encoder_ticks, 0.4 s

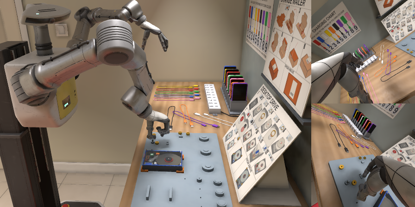R joints 113 44 -117 122 -134 38 -83, 506 -34 53, 2 1 -100, 84 54 2, 12, tips 16 31 122, 18 70 124, 6 47 80, -11 44 71. L joints 61 119 -36 137 100 -65 47, 451 419 335, 0 0 -100, -100 0 0, 104, tips 9 10 133, 25 -112 135, 6 -113 135, -11 -113 131. Torso joints 644. Base. Camera 605 -1133 662, -9 92 -38, 100 9 -2
3332,2551,718,3436,519,2480,1099,12,16,31,122,18,70,124,6,47,80,-11,44,71,2744,3406,1639,3607,3182,1311,2588,104,9,10,133,25,-112,135,6,-113,135,-11,-113,131,644,0,0,2048

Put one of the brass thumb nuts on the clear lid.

3327,2550,716,3430,510,2459,1079,12,16,31,122,17,70,124,6,47,81,-11,44,71,2744,3406,1640,3606,3183,1309,2588,104,9,10,133,25,-112,135,6,-113,135,-11,-113,131,643,0,0,2048
